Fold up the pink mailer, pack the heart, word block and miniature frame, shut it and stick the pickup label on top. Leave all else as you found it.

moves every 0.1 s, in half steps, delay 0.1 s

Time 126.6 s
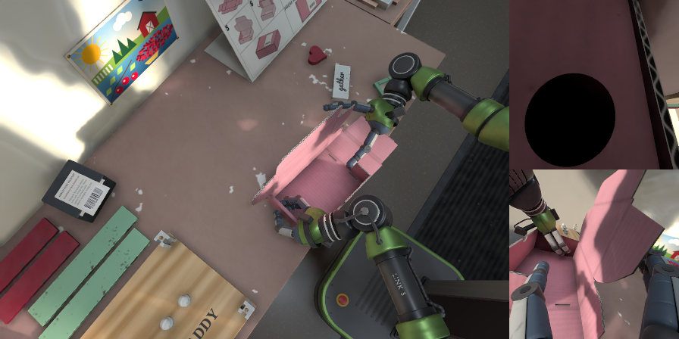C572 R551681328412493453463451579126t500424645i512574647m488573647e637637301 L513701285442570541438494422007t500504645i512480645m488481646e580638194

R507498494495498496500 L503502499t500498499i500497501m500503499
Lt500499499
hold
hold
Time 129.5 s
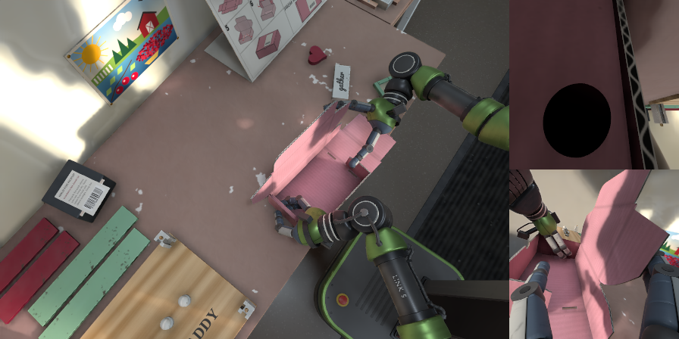C572 R551680328412493453460456581126t500424645i512574647m488573647e636636301 L514701285443572541436494423009t500504645i512478646m488479647e581638193

R499480517504506500500t500513500m500488500 Lt500490495i500505499m500510497
R507464534507514499500t500512500i500489500m500489500 Lt500489494i500506498m500511496
R528454556511522500500t500512500i500489500m500489500 Lt500489494i500507498m500512496
R547454567513528499500t500512500i500489500m500489500 Li500505499
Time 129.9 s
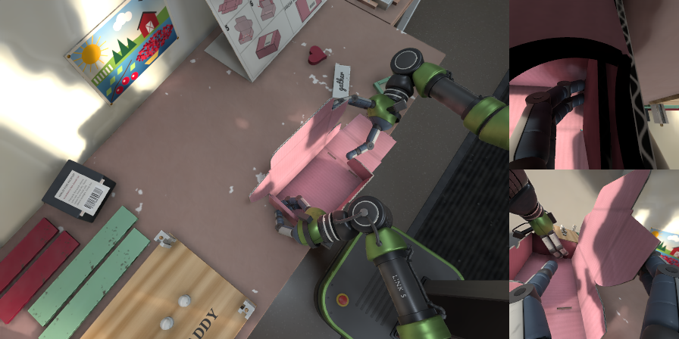C572 R551677331411494455463455581106t500438645i512562647m488561647e637637300 L514701285444572541436494423005t500503645i512480645m488481646e581638193

R559466550513532490500t500512500i500489500m500489500 Lt500492497i500503500m500511497
R562480518505530478500t500512500i500489500m500489500 Lt500494497i500502500m500509497
R556494481497528466500t500512500i500489500m500489500
R546504455491524457500t500512500i500489500m500489500 Lt500492496
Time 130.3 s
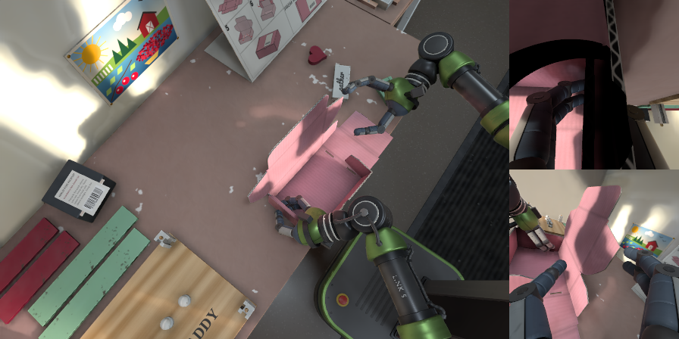C572 R559671340405501470473451583080t500452646i512549647m488548647e643638293 L514701285443572541436494423005t500503645i512480646m488481646e581638193

R530514437486518448500t500510500i500489500m500488500
R514522428481514444500t500505500i500495500m500495500 Lm500510497
R485534424480514441500t500504500i500495500m500495500
R458544422481514439500t500502500i500499500m500499500
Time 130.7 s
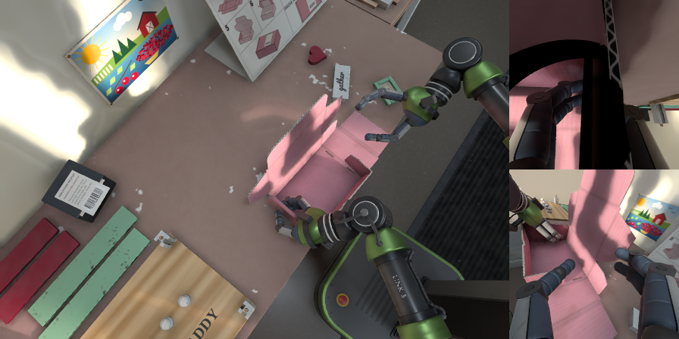C572 R564673332405526480472464589056t500464646i512537647m488536647e649638279 L514701284443572541436494423005t500503645i512480646m488481646e581638193

R432554422481516439500t500506499i500495499m500495499
R415562421483516438500t500502500i500498500m500498500
R405572417486518442500t500506499i500495499m500495499
R401580411488516442500t500498500i500499500m500500501 Li500503499m500511497
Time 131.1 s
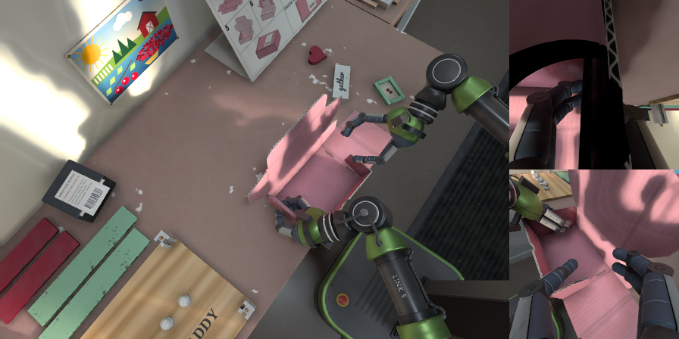C572 R555682320418555484471484594049t500468645i512534647m488533647e653638277 L514701285443572541436494423005t500503645i512480646m488481646e581638193

R407590404490516448500m500501500 Lt500490495i500504499m500512496
R419592406494512454500m500501500
R446578428497508468500
R472554459499504482500
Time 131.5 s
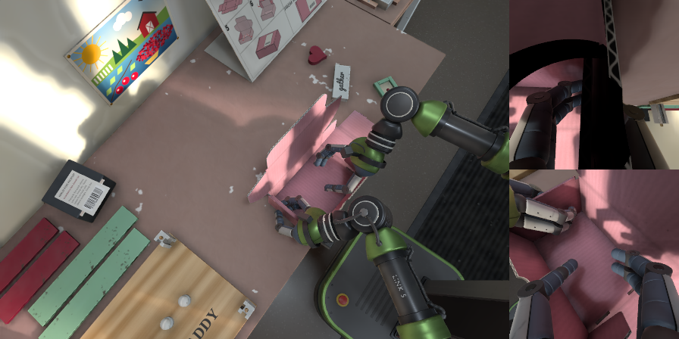C572 R541696306437576487477498597049t500467645i512533646m488533647e647638284 L514701285443572541436494423005t500502645i512480645m488481646e581638193

R490530483
hold
R502514496m500500501
hold
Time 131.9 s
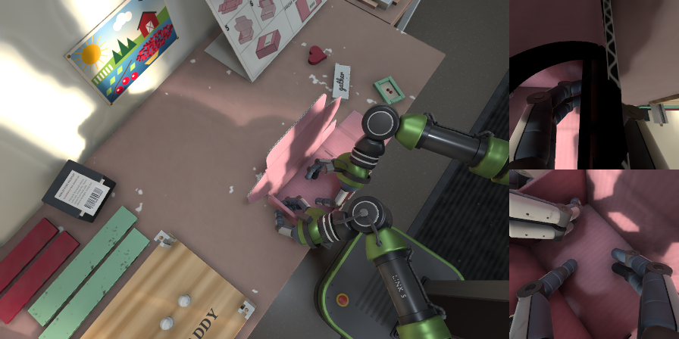C572 R537702301442581488479499598050t500466645i512533646m488533646e644638286 L514701284443571541436494423005t500503645i512480645m488481646e581638193

hold
Rm500500502 L504504500504496506500t500491496m500510497
L504506500510492513500t500492496i500502499m500509497
L504512500514494517500t500493497i500501500
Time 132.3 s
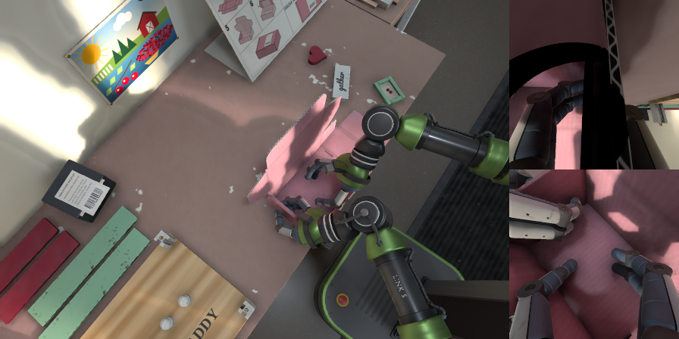C572 R537702301442581489479498598050t500466645i512533646m488533645e644638286 L514701285442570541437493423005t500503645i512480645m488481646e581638193

L501516498517496521500t500494497
Rm500500502 L500520500517498521500t500494498m500509497
L498522499517498521500t500493497m500506499
Lt500493497
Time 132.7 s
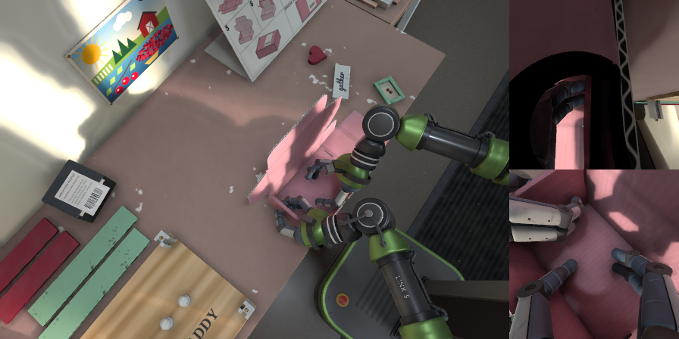C572 R537702301442581489479498598050t500466645i512533646m488534646e644638286 L514701285438565544439494421006t500504645i512480646m488481646e580638193

Rm500499502
hold
L499524497t500493497
Rt500499500
